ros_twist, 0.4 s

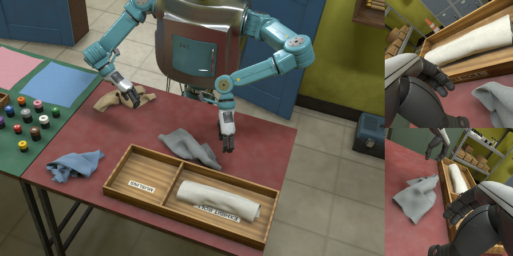R 504 -142 920, -11 24 -96, 49 86 15, 47, tips 15 16 124, 21 78 125, 4 78 125. L 549 239 867, 0 1 -100, -86 -51 -1, 46, tips 15 -16 124, 21 -77 125, 4 -78 125. Base. Camera 1644 384 2025, -69 -17 -70, -29 95 6

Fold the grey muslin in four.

right_twist: {linear: {x: -0.002, y: 0.032, z: -0.030}, angular: {x: -0.28, y: -0.19, z: 0.42}}
right_gripper: {position: 0.047}
right_thumb: {thumb_x: 0.000, thumb_y: 0.000, thumb_z: 0.000}
right_index: {index_x: 0.000, index_y: 0.000, index_z: 0.000}
right_middle: {middle_x: 0.000, middle_y: 0.000, middle_z: 0.000}
left_twist: {linear: {x: -0.071, y: 0.015, z: 0.045}, angular: {x: -0.01, y: 0.00, z: -0.60}}
left_gripper: {position: 0.046}
left_thumb: {thumb_x: 0.000, thumb_y: 0.000, thumb_z: 0.000}
left_index: {index_x: 0.000, index_y: 0.000, index_z: 0.000}
left_middle: {middle_x: 0.000, middle_y: 0.000, middle_z: 0.000}
cmd_vel: {linear: {x: 0.000, y: 0.000}, angular: {z: 0.000}}
